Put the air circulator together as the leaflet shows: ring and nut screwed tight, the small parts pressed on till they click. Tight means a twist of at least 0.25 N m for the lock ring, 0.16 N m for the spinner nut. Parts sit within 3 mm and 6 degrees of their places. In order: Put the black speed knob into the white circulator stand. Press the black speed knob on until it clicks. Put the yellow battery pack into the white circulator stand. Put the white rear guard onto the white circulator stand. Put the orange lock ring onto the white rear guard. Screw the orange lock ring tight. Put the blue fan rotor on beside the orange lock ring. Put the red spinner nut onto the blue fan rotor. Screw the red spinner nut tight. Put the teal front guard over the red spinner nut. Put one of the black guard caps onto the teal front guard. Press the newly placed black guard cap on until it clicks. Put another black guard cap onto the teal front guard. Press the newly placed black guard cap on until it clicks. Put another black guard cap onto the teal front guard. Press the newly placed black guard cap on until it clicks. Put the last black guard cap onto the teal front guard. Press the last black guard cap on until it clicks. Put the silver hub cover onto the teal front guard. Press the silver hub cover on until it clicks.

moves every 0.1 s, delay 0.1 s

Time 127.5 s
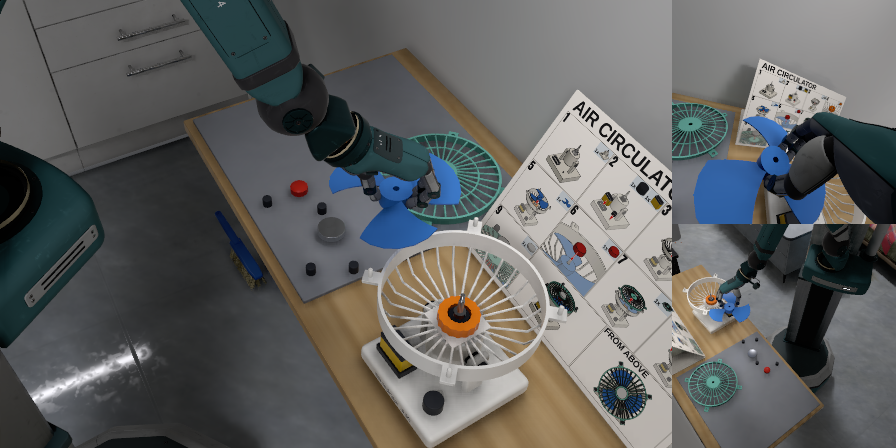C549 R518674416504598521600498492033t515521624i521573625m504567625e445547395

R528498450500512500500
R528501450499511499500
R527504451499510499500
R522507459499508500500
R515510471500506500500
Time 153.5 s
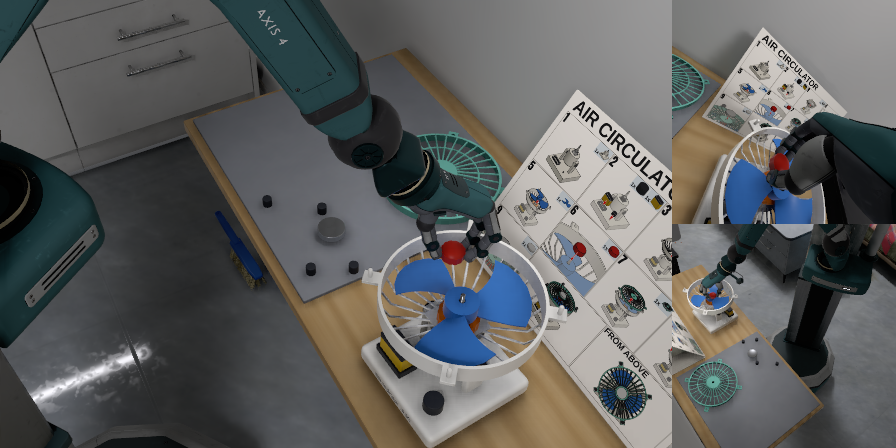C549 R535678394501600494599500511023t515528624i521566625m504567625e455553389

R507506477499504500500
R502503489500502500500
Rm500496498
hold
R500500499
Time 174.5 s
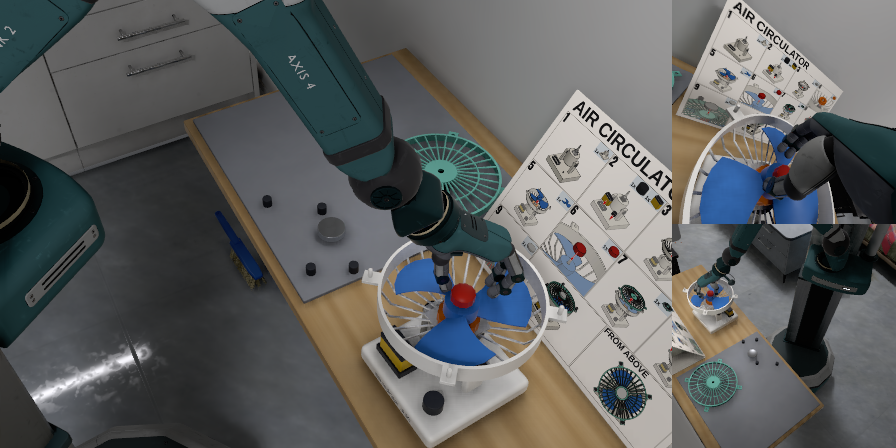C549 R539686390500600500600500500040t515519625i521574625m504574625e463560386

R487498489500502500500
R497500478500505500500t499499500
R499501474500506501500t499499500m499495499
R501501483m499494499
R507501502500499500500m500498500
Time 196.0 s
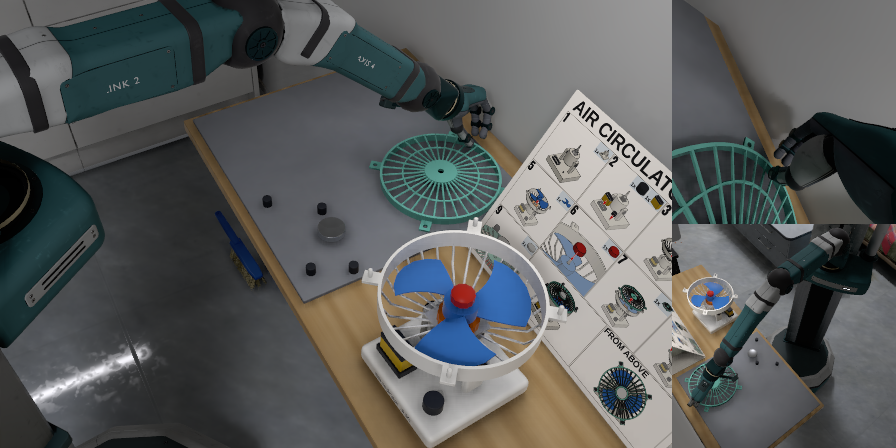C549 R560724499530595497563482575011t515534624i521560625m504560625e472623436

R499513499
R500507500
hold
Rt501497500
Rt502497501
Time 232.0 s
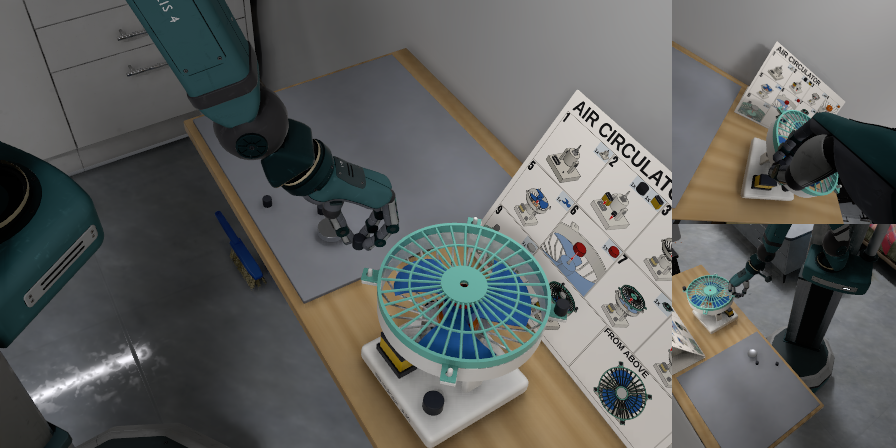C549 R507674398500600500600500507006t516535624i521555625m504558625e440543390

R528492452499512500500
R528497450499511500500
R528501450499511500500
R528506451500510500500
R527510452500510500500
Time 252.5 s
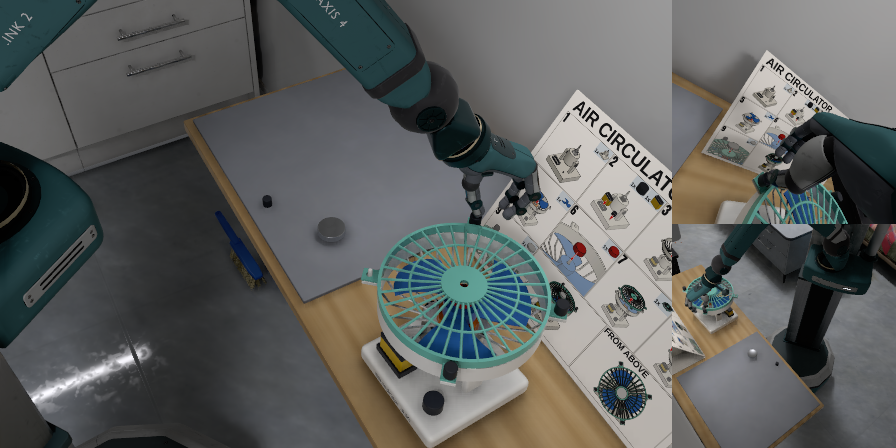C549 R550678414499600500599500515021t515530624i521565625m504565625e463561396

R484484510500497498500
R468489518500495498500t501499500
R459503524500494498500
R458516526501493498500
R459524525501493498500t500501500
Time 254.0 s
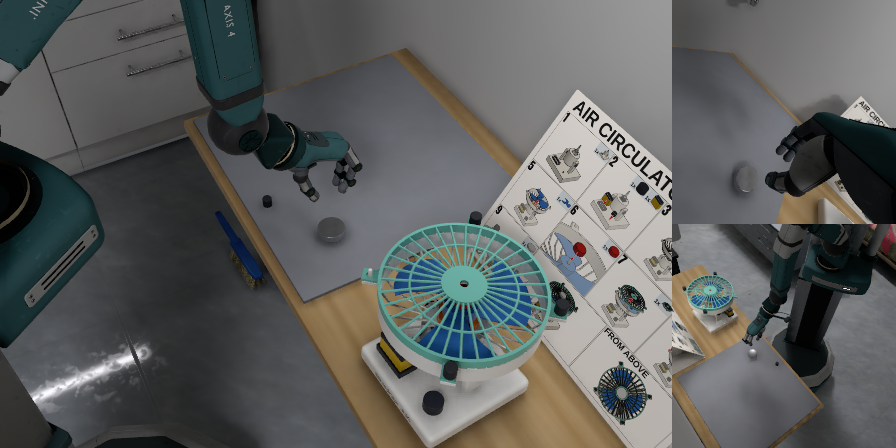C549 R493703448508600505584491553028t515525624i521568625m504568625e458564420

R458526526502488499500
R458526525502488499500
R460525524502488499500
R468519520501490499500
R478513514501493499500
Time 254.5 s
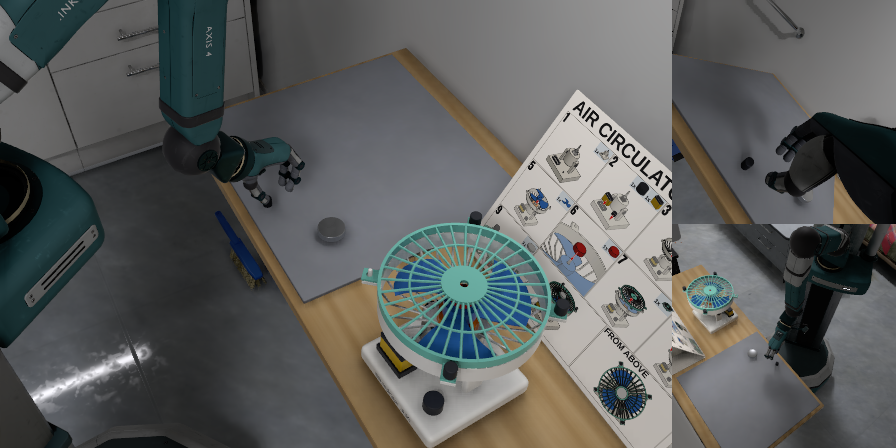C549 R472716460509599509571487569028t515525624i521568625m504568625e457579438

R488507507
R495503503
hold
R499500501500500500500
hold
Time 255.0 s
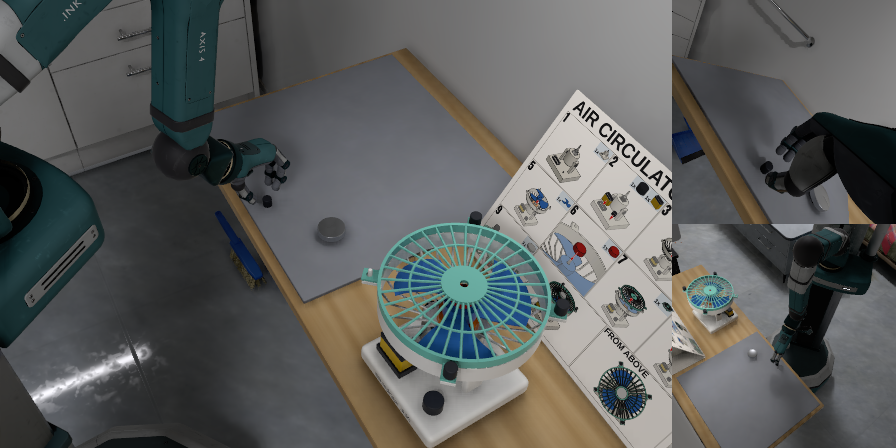C549 R468719463509599510568486572028t515525624i521568625m504568625e455584443

hold
hold
R499499500
hold
hold
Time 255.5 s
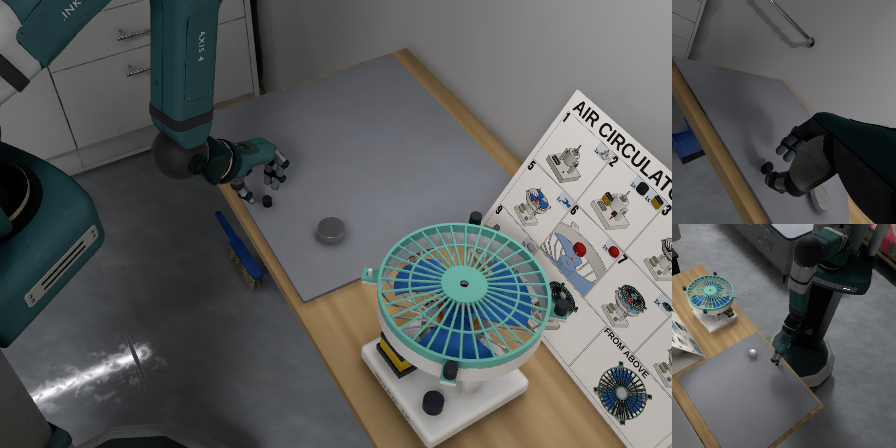C549 R468719463509599511568486572028t515525624i521568625m504568625e455583443

hold
hold
hold
hold
R502505503
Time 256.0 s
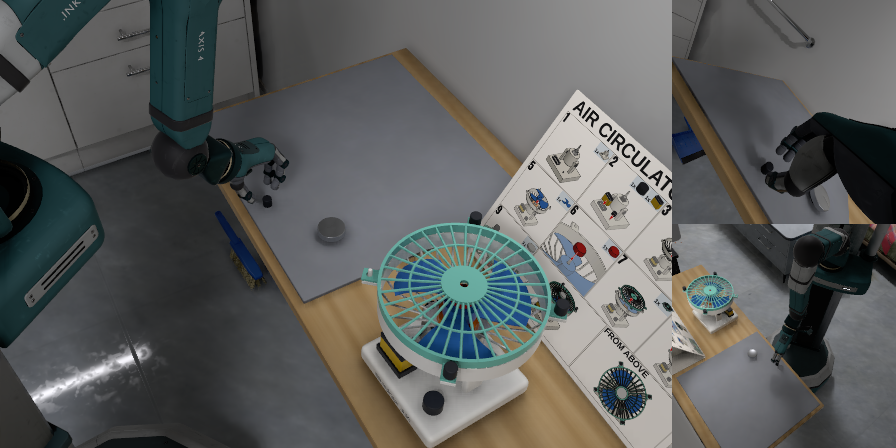C549 R468719463509599511568486572028t515525624i521568625m504568625e455583443

R504510506499499500500
R504513506
R502513503
R501512501
R500510500
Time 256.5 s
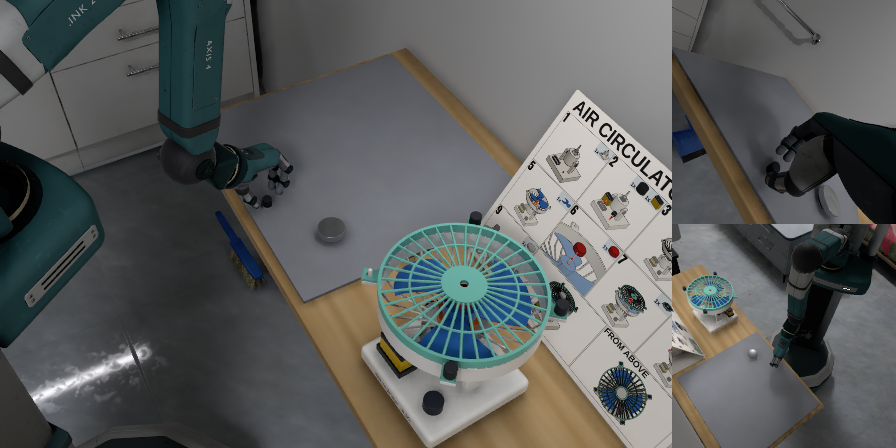C549 R469724465509599510567487573028t515525624i521568625m504568625e456588445

hold
hold
R500501500t500505500i500495500m500495500
hold
Ri500495500m500495500
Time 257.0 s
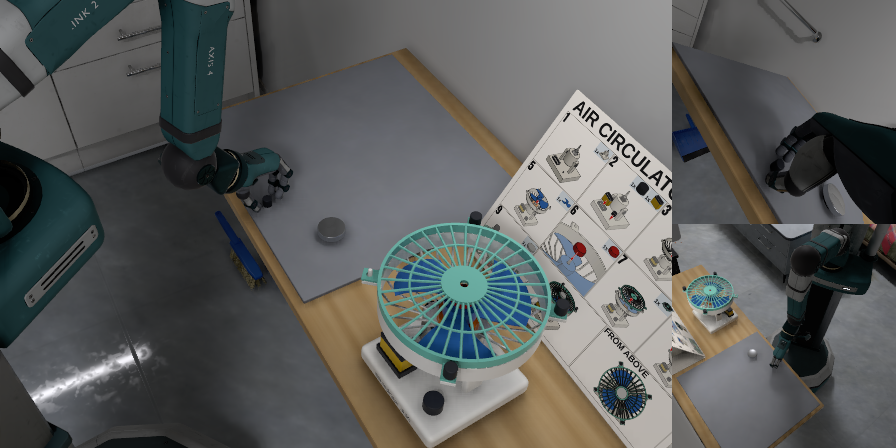C549 R469726465509599510567487573024t515526624i521566626m504566626e456591446

Rt500505500i500494500m500494500
Rt500504500i500495500m500495500
Rt500505500i500494500m500494500
Rt500505500i500494500m500494500
Rt500506500i500494500m500494500
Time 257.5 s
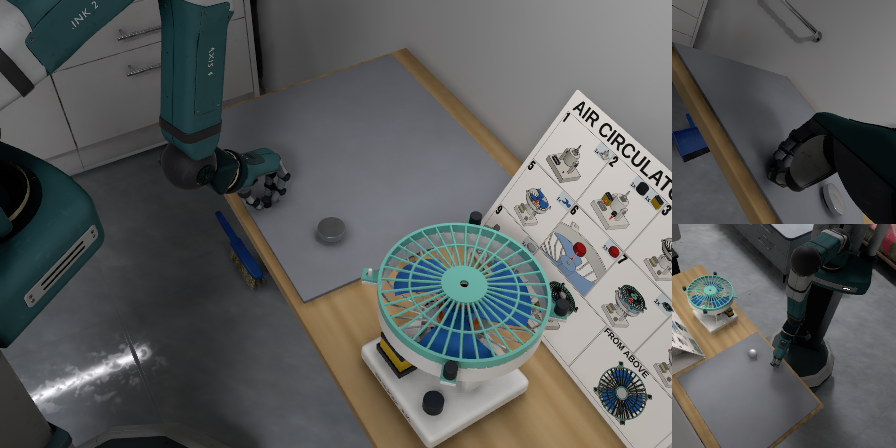C549 R469726465509599510567487573011t515532625i521558626m504558626e456591446

Rt500503499i500498499m500499499
Rt500507497i500497498m500499498
Rt501511496i500495497m501498497
Rt501512496i499494497m501496498
hold
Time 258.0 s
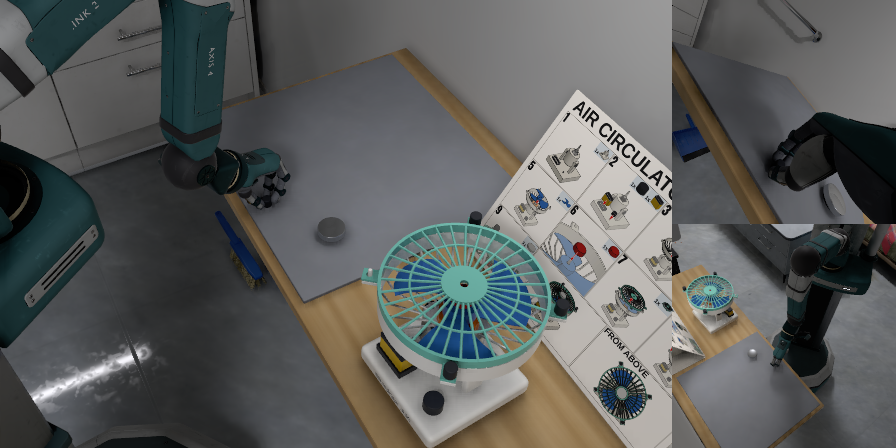C549 R469726465509599510567487573007t516534624i521556625m504557625e456591446

R500499500i499494498
R500491500
R502481498500501500500
R508473487500504500500
R513470474500508500500
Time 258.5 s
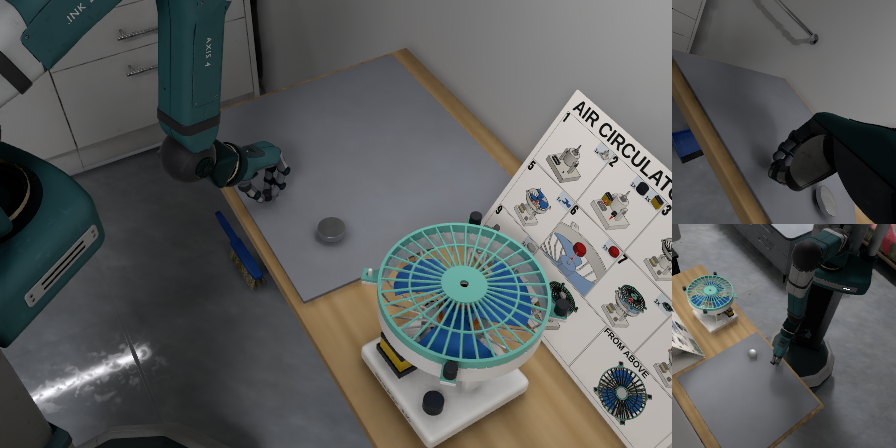C549 R470721464509599510568487572007t516534624i521556625m504557625e456587444

R519471466500511500500
R522473461500512500500
R523474459500513499500
R524474458500514499500
R524474457500514500500
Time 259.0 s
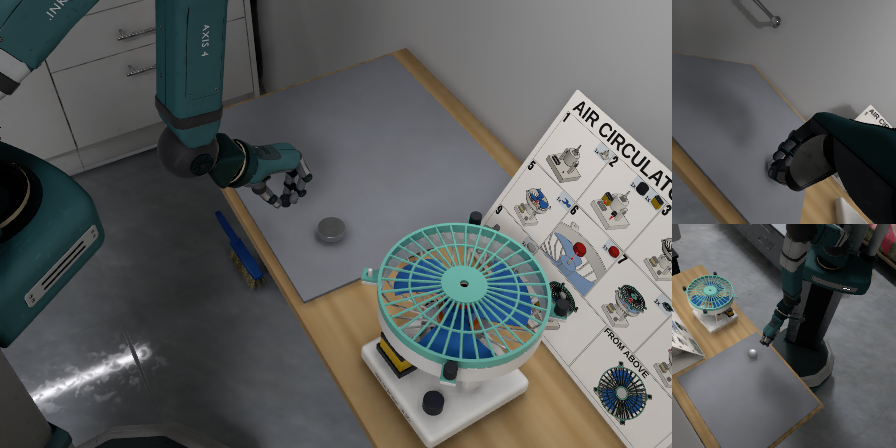C549 R480706445512599508582486556007t516534624i521556625m504557625e459572428

R524475457499514500500
R527474458499514500500
R529474459499514500500
R529474458499514500500
R527474457499514500500
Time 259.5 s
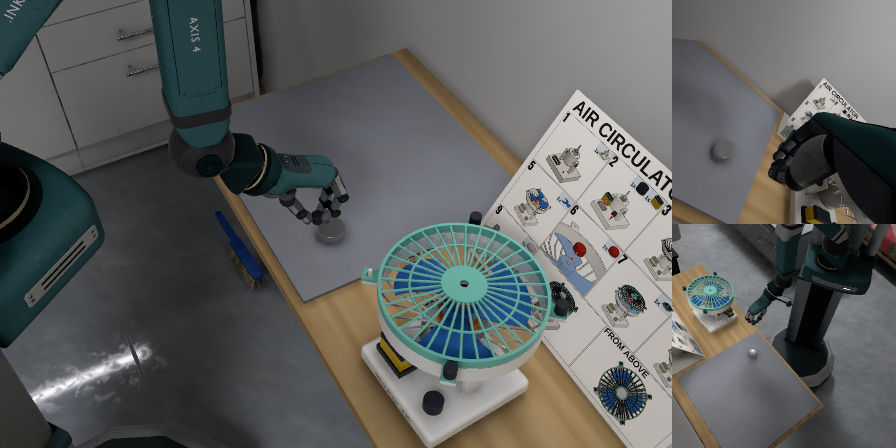C549 R493692424513599505593486534007t516534624i521556625m504557625e456557408

R524474456500513499500
R521474455499513499500
R519475455499513500500
R518477458500512500500
R516485465499510500500
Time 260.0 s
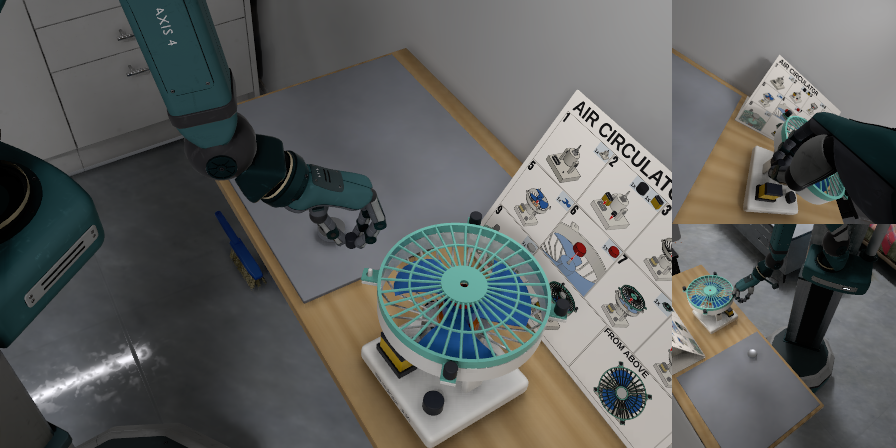C549 R504679402514599502598486510007t516534624i521556625m504557625e446547393

R513493474499507500500
R508498485
hold
hold
hold
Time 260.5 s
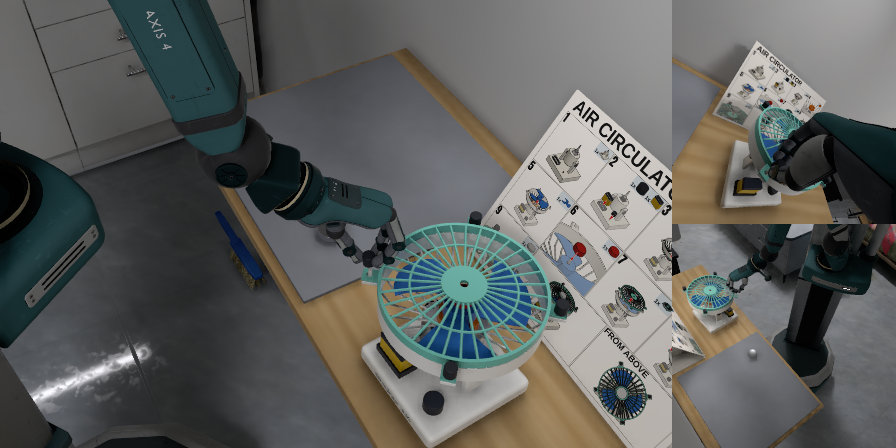C549 R508676393514599500599486502007t516534624i521556625m504557625e443545388

hold
hold
hold
R501500500
hold
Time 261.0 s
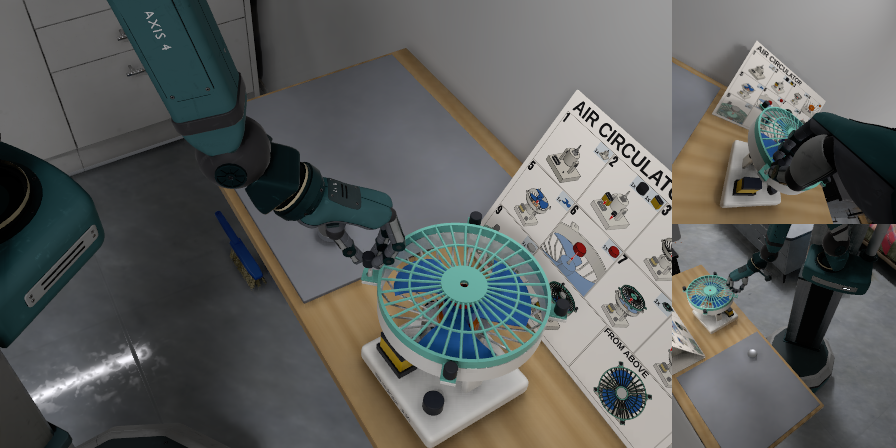C549 R508676393514599500599486502007t516534624i521556625m504557625e443545388

hold
hold
hold
Rt500509497
hold
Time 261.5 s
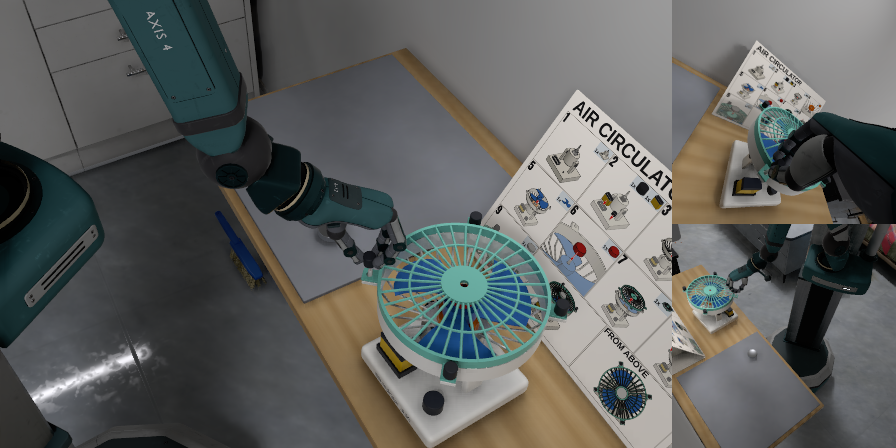C549 R509676393514599500599486502007t516534624i521556625m504557625e443545388

hold
R500505501
R501510501
R501511501
R501509501
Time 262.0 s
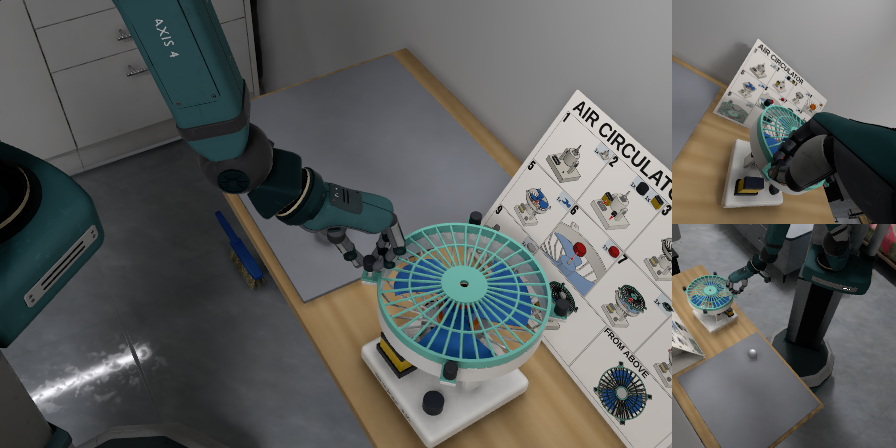C549 R509679393514599500599486502007t516534624i521556625m504557625e445546388

hold
hold
R499501500
hold
Rt500507498i500496499m500497499
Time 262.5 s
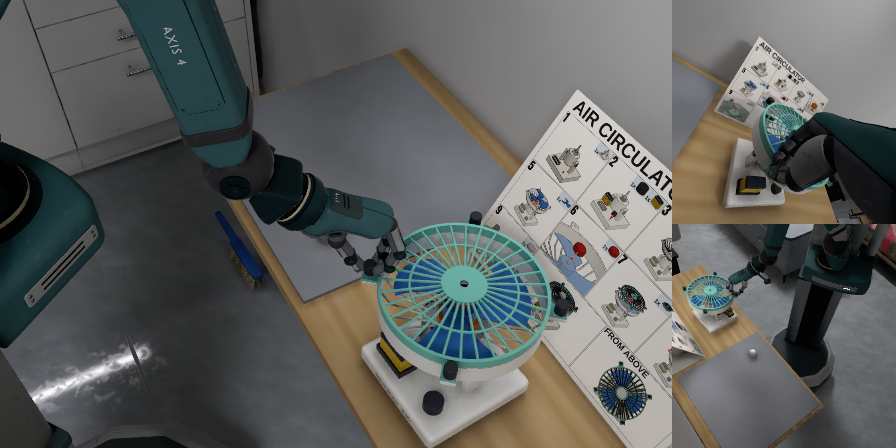C549 R509680393514599500599486502007t515534624i521556625m504556625e448548388

Rt500502500i500499500m500499500
Rt500499500i500501500m500501500
Rt500497500i500503500m500503500
Rt500495500i500505500m500506500
Rt500495500i500508500m500509500
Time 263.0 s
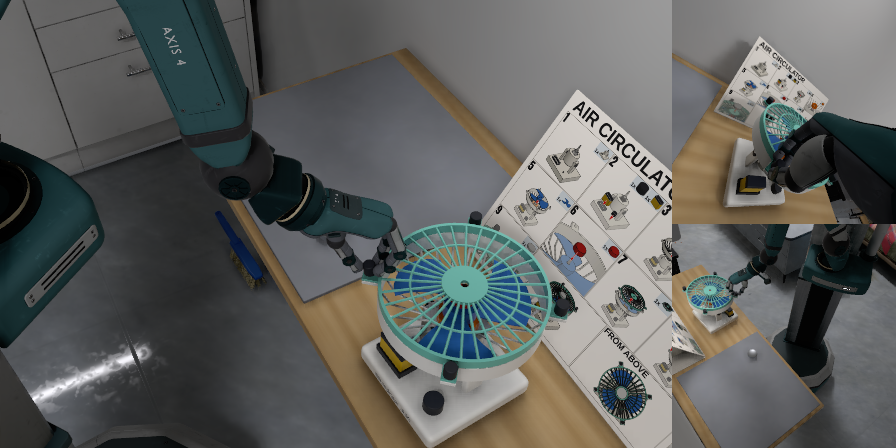C549 R509680393514599500599486503010t515532624i521557625m504558625e448548388

Rt500497500
Rt499500500i500504500m500507501
Rt500501500m500505501
hold
Rm500499500
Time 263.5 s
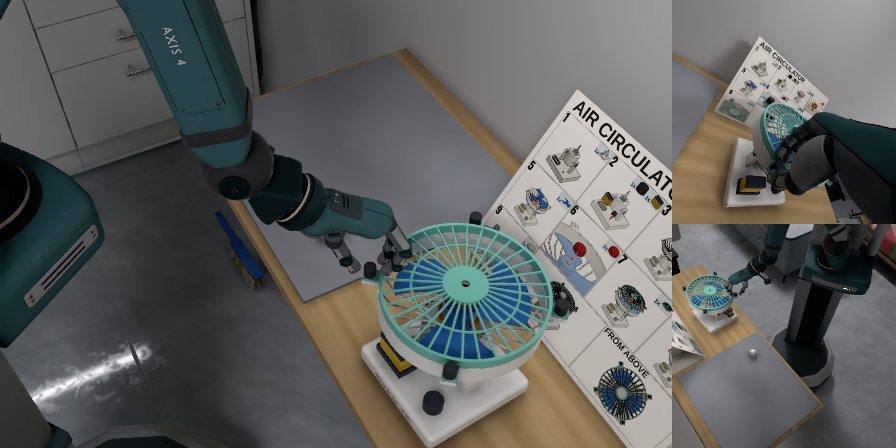C549 R509680393514599500599486502022t515528624i521564625m504568625e448548388

Ri500502500m500497500
Ri500502501
hold
hold
hold
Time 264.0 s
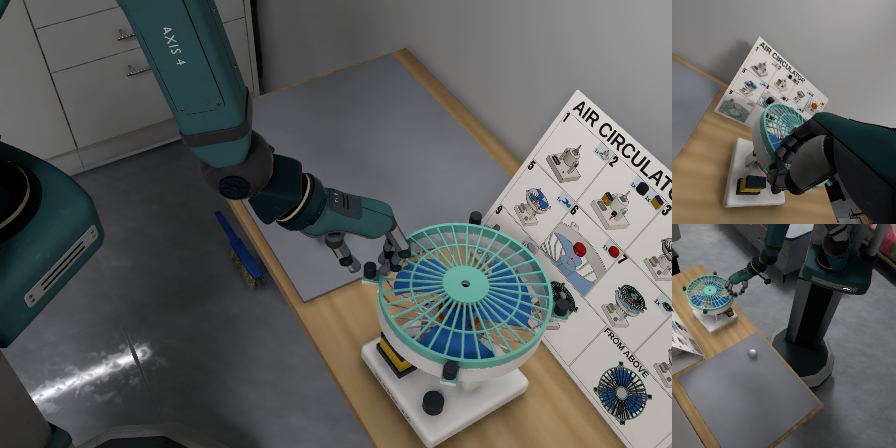C549 R509680393514599500599486502021t515529624i521565626m504565625e448548388

R501499500
R501494500
R501488500500500501500
R505489499500500504500i500499499
R510494498500501507500
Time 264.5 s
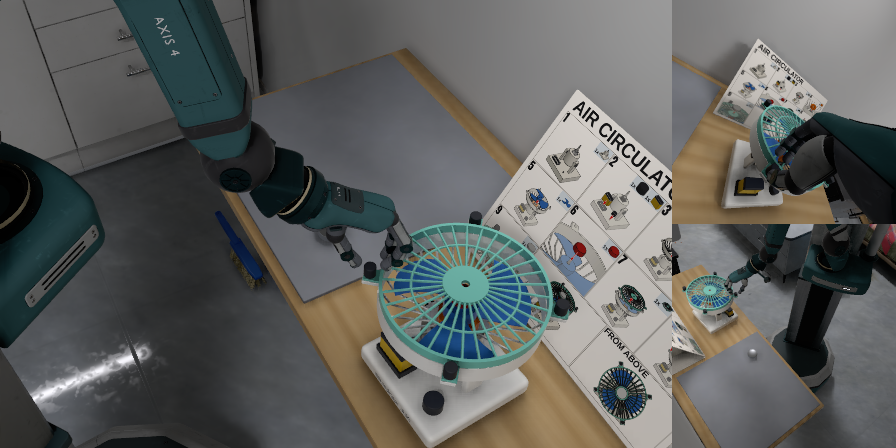C549 R509678393514599500599486502022t515529624i521566626m504565625e445546388

R513498497500501508500
R512500497500501508500
R508503498500500506500
R504506499500500503500
hold
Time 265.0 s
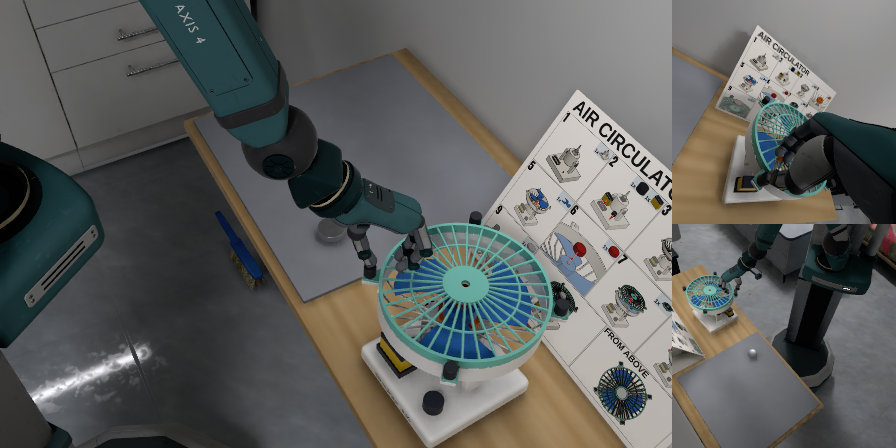C549 R514677392500600500600500501021t515529624i521565625m504565625e445546387

R500502499
hold
hold
R500505500
R500508500
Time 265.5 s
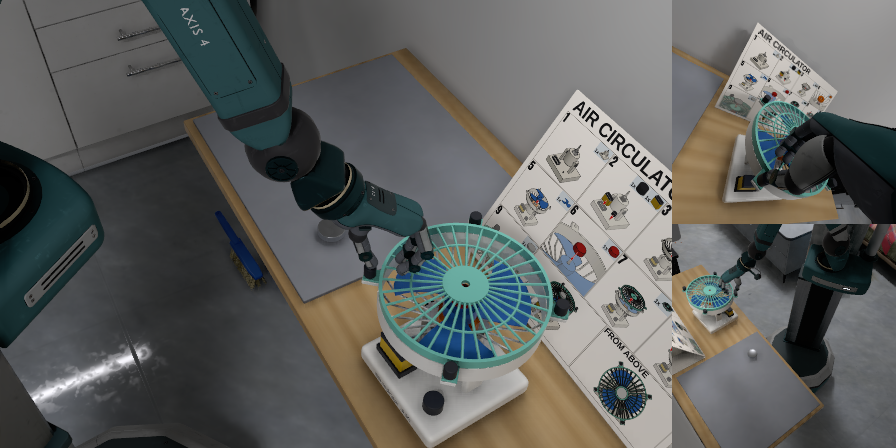C549 R514678392500600500600500501021t515529624i521565625m504565625e446546387

R501508500
hold
hold
R501507498t500500501
R500507498
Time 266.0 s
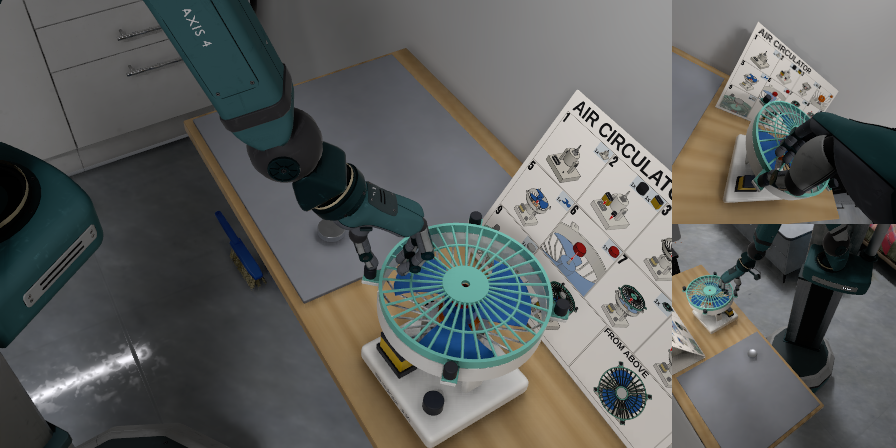C549 R514678392499600500600501501021t515529624i521565625m504565625e446547387

R499507499
R499507500
R499507501
R500507500
R501507499t500498501
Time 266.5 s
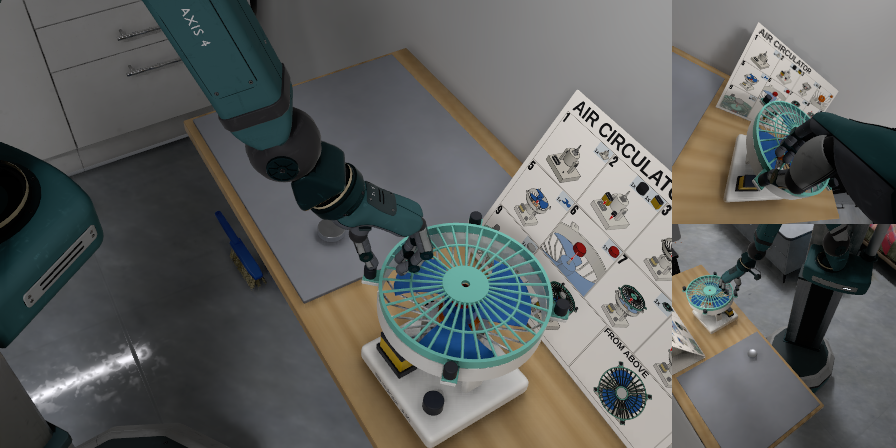C549 R514678392499600500600501501020t514530624i521565625m504565625e446547387

hold
hold
hold
R500496499t501485500i500512500m500512500
R499487503500499499500t501474499i500520500m500519500
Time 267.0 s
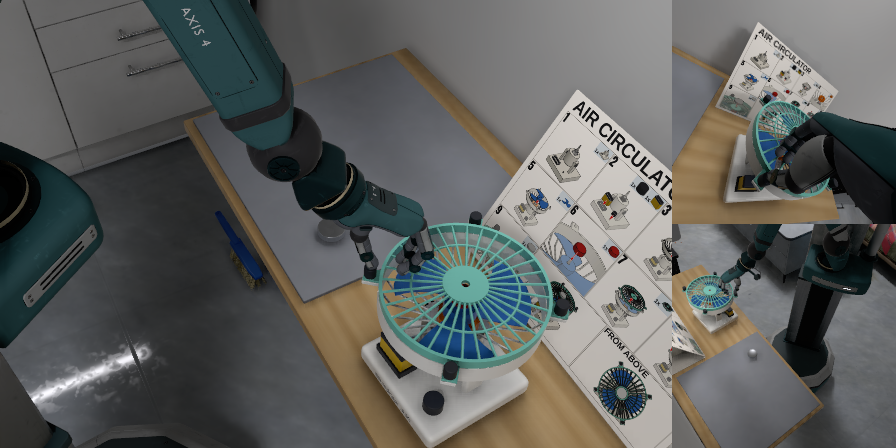C549 R514678392499600500600501501021t515529625i521565625m504565625e446547387

R493486519500495499500t501478499
R485494537500490499500t500490499i500510500
R483509546500488500500t499500500
R485521547500487500500m500501500
R486532544500488500500t500502500
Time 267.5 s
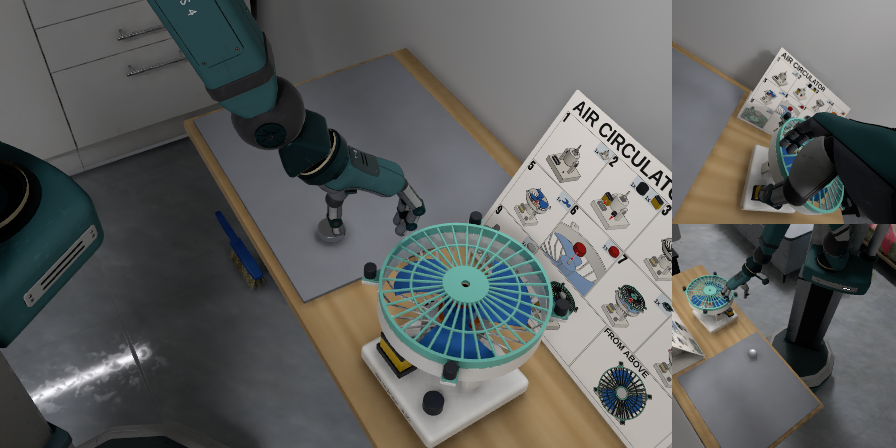C549 R509677407500600500599500515061t515508624i521584625m504584625e442544392

R485538541501489500500
R485541540501490500500
R486541540501490500500
R486542540501489500500
R485542540500489500500
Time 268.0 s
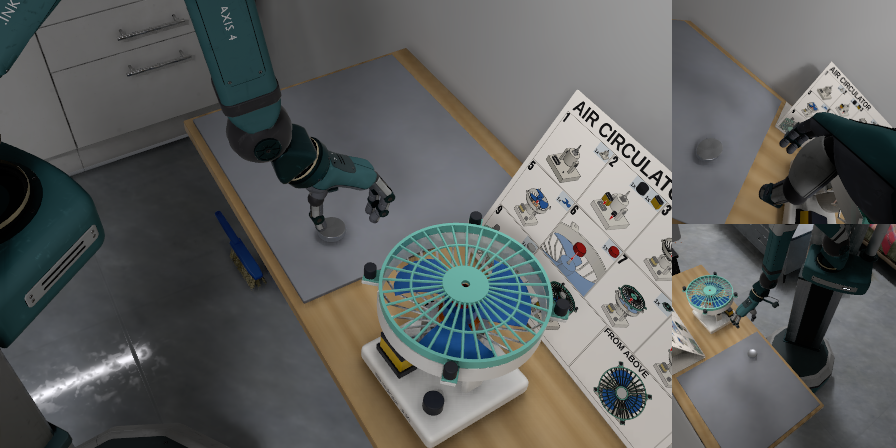C549 R502697427500600500594500535060t515509624i521584625m504584625e456556405

R485541539501490500500
R486539537501491500500
R489531530501492500500
R492522521500494500500
R495511512
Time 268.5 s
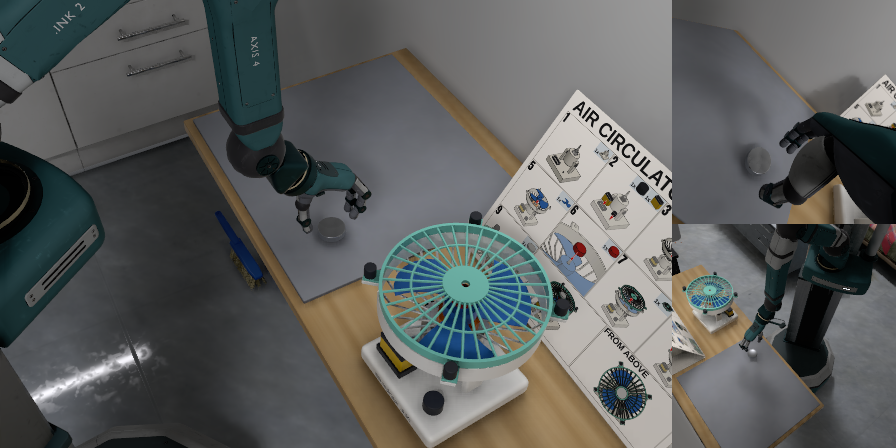C549 R496716444500600499587500550060t515509624i521584625m504584625e465574422

hold
hold
hold
hold
hold
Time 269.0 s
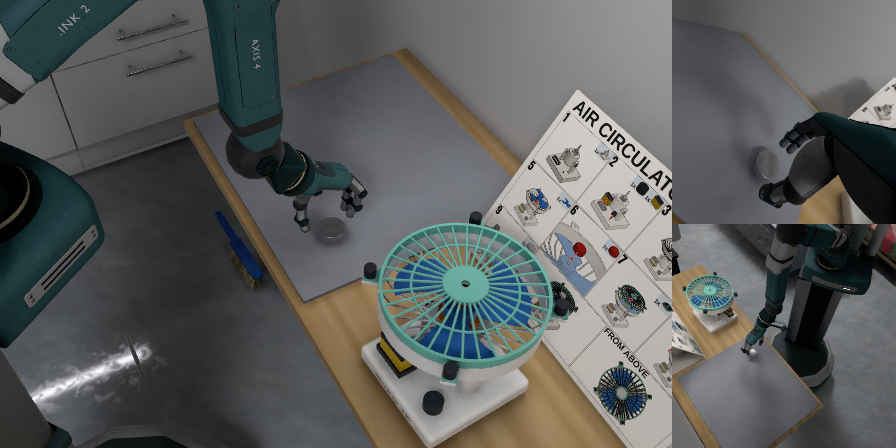C549 R495717446500600500586500551060t515509624i521584625m504584625e466577424

hold
hold
hold
R502506503
R504512506500499500500
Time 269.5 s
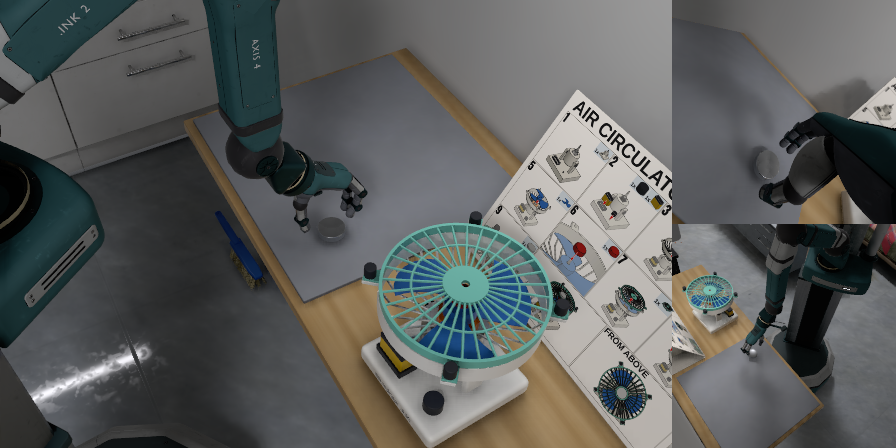C549 R495718446500600500586500551060t515509624i521584625m504584625e466577425

R504515506
R503515503
R501514501
R500511500
R500507500
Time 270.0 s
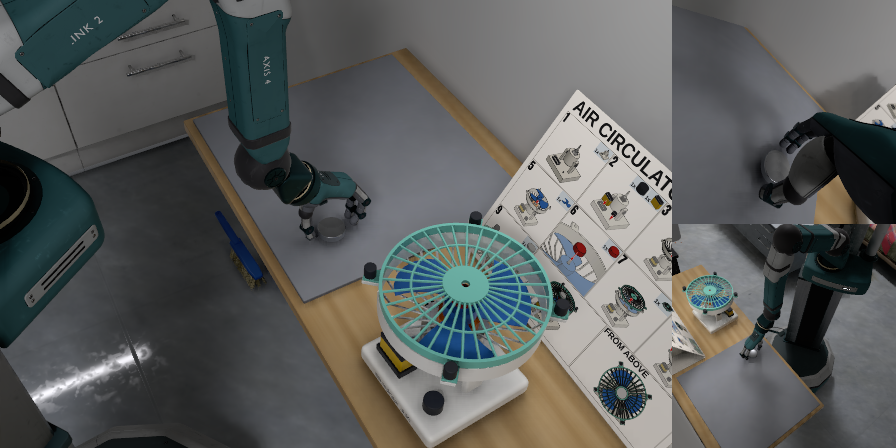C549 R496725448500600500585501552060t515509624i521584625m504584625e468584427

hold
R500500500
hold
hold
hold
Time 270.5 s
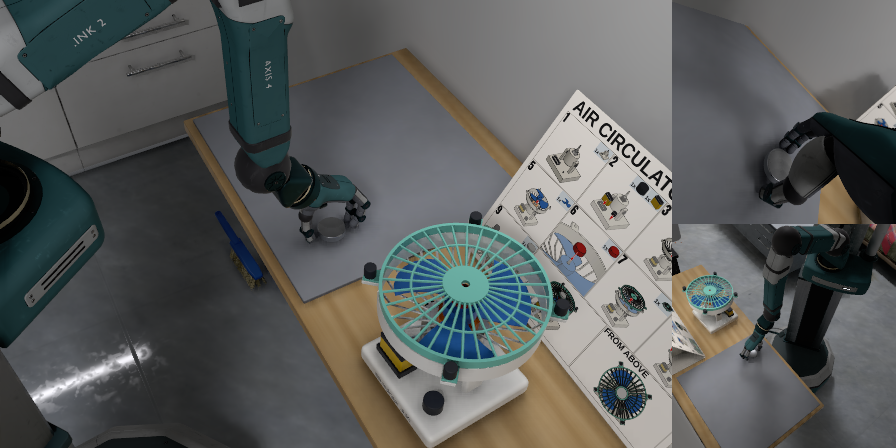C549 R496726449500600500585500552060t515509624i521584625m504584625e469586427

Rt500506500i500495500m500495500
hold
Ri500495500m500495500
Rt500504500i500495500m500495500
Rt500504500i500495500m500495500
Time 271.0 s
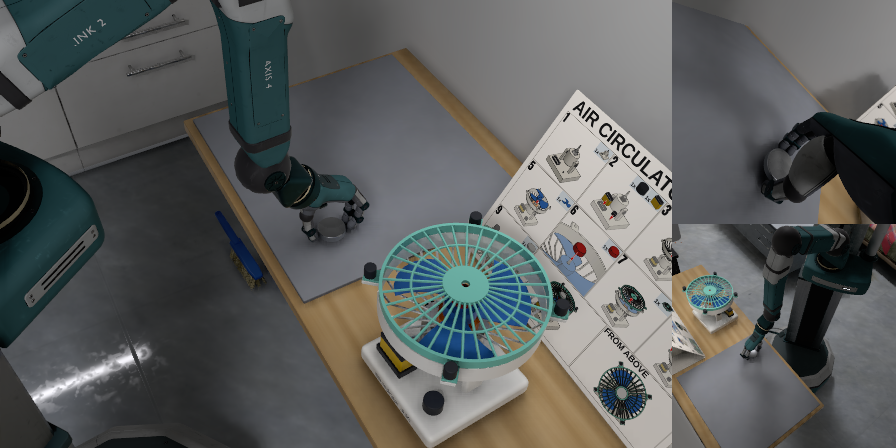C549 R496726449500600500585500552050t515515624i521579625m504579625e469586427

Ri500495500m500495500
Rt500504500i500495500m500495500
Ri500495500m500495500
Rt499500500i500499500m500499500
Rt500505499i500498499m500499499
